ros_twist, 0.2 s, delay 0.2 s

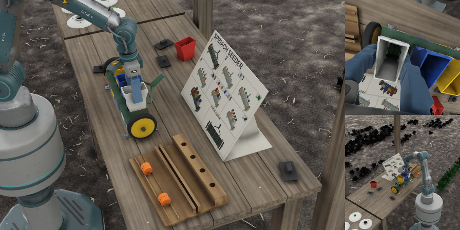R 366 -333 149, 0 0 -100, 37 93 0, 56. Base. Camera -400 -1503 1196, 48 60 -64, 75 -66 -5

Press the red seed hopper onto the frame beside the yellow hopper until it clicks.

twist: {linear: {x: 0.005, y: 0.004, z: 0.150}, angular: {x: 0.00, y: 0.00, z: 0.00}}
gripper: {position: 0.056}
cmd_vel: {linear: {x: 0.000, y: 0.000}, angular: {z: 0.00}}
